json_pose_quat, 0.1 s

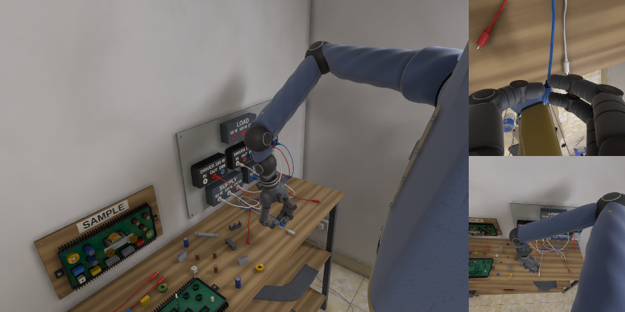R 551 -212 88, -13 -17 -98, -34 -92 20, 4, tips 0 -15 158, 15 10 160, -15 13 160. Base. Camera 113 538 750, 60 -70 -40, -77 -63 -6
{"arm": {"position": [0.551, -0.212, 0.088], "rotation": [0.093, 0.978, -0.178, -0.047], "gripper": 0.004, "thumb": [0.000, -0.015, 0.158], "index": [0.015, 0.010, 0.160], "middle": [-0.015, 0.013, 0.160]}, "base": [0.000, 0.000, 0.000]}

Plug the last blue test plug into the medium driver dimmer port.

{"arm": {"position": [0.533, -0.216, 0.145], "rotation": [0.088, 0.966, -0.238, -0.058], "gripper": 0.000, "thumb": [0.000, -0.008, 0.155], "index": [0.015, 0.006, 0.158], "middle": [-0.015, 0.006, 0.158]}}
